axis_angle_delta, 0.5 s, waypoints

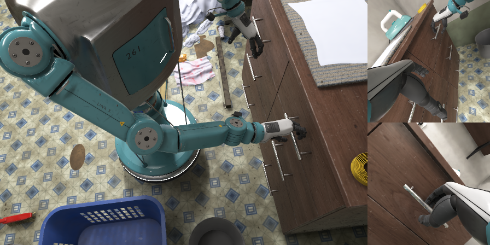R 574 158 71, 46 35 -81, 58 58 58, 31, tips 15 23 124, 21 69 126, 4 70 125. L 256 353 122, -3 0 -100, -100 0 3, 96, tips 15 12 123, 21 -106 124, 4 -106 125. Camera 599 -304 891, -37 31 -88, 77 63 -10

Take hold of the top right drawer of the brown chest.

right position: 0.5 0.3 -0.7; rotation: -0.24 0.87 0.43 0.1; gripper: 1.1; thumb: 0.0 0.9 0.0; index: 0.0 -1.2 0.0; middle: 0.0 -1.0 0.0
left position: 0.0 0.0 0.0
